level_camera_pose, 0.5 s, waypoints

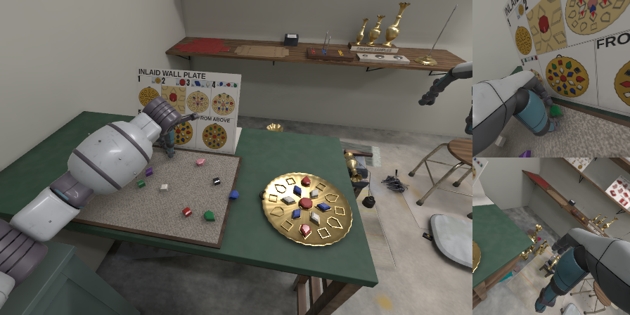R 552 293 500, 0 100 0, -11 0 99, 119, tips 21 -13 152, 30 130 154, 6 130 155. L -268 542 648, -3 100 3, 59 4 -81, 20, tips 21 -30 153, 22 -86 155, 9 -54 93. Base. Camera 1433, 0 67 74, 100 0 0
R638573375500600500489500599119t500500500i500500500m500500500 L433635412497600503559504419020t500500500i500500500m500500500 B500500500

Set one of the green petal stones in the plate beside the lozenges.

L433636412497600503559505419007t500493500i501512500
